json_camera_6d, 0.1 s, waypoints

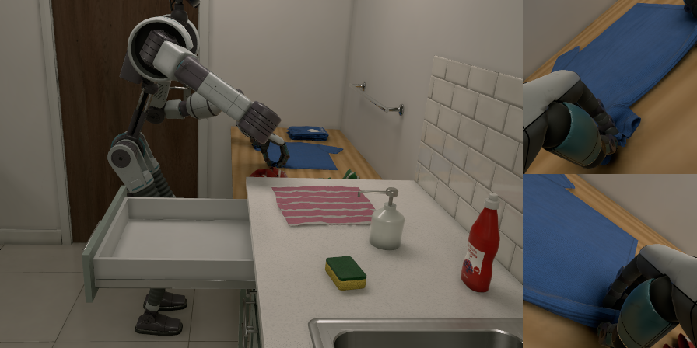R 56 -51 2215, 0 94 33, 100 -2 6, 23, tips 22 40 151, 30 82 153, 6 84 153. L -32 -154 2487, -4 94 33, -99 -9 14, 0, tips 22 -59 150, 28 -74 156, 6 -58 149. Base. Camera 1503, 5 -94 -33
{"right": {"position": [0.056, -0.051, 2.215], "rotation": [-0.060, -0.330, 0.942, 0.998, -0.019, 0.057], "gripper": 0.023, "thumb": [0.022, 0.040, 0.151], "index": [0.030, 0.082, 0.153], "middle": [0.006, 0.084, 0.153]}, "left": {"position": [-0.032, -0.154, 2.487], "rotation": [-0.163, 0.318, -0.934, -0.986, -0.094, 0.140], "gripper": 0.000, "thumb": [0.022, -0.059, 0.150], "index": [0.028, -0.074, 0.156], "middle": [0.006, -0.058, 0.149]}, "base": [0.000, 0.000, 0.000]}

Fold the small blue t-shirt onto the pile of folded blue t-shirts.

{"right": {"position": [0.060, -0.049, 2.216], "rotation": [-0.057, -0.333, 0.941, 0.998, -0.020, 0.053], "gripper": 0.017, "thumb": [0.022, 0.043, 0.151], "index": [0.030, 0.079, 0.153], "middle": [0.006, 0.084, 0.154]}, "left": {"position": [-0.032, -0.152, 2.489], "rotation": [-0.163, 0.315, -0.935, -0.986, -0.087, 0.142], "gripper": 0.000, "thumb": [0.026, -0.086, 0.136], "index": [0.029, -0.044, 0.143], "middle": [0.007, -0.057, 0.148]}, "base": [-0.001, 0.000, 0.000]}
